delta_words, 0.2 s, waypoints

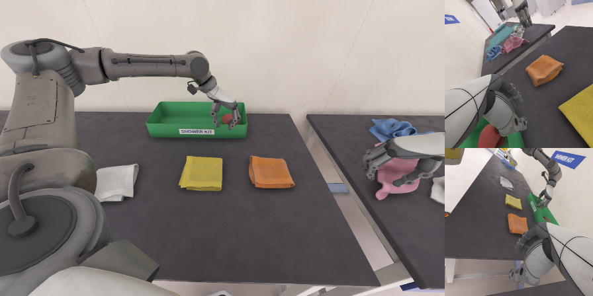R 421 346 271, 0 100 1, -86 0 51, 40, tips 14 23 134, 25 79 135, 6 79 135, -11 80 131. L 4 363 545, -7 100 0, -100 -7 3, 30, tips 15 -30 133, 24 -75 135, 6 -77 135, -12 -79 131. Base. Head 29 41. Camera 492, 0 66 75, 100 0 0

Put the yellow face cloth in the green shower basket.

R right 0 tipaway 0 close 1t500500500i500501500m500500500r500501500 L left 5 down 7 near 45 tipnear 1 tipleft 2 open 6t499506501i500498501m500500501r500501500 B500500500
